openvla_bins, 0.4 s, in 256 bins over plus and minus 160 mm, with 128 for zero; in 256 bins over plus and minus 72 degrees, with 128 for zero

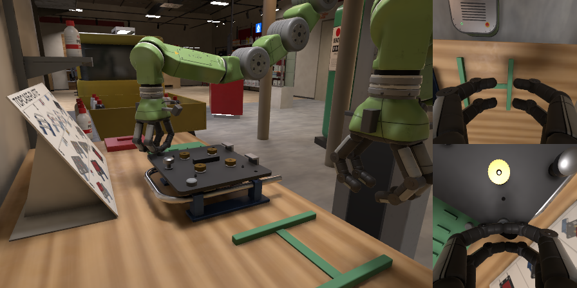R -167 23 745, 0 96 27, -45 24 -86, 0, tips 18 -7 128, 18 4 128, -18 6 131, -18 -6 131. L 241 78 415, 0 96 27, 47 24 -85, 24, tips 18 20 131, 18 -20 131, -18 -20 131, -18 20 130. Base. Camera 302, 0 -96 -28

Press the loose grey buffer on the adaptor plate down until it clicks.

127 110 128 128 128 128 0 128 124 129 128 133 130 128 133 130 128 123 130 127 129 128 128 128 128 49 128 128 128 128 128 128 128 128 128 128 128 128 128 128 128
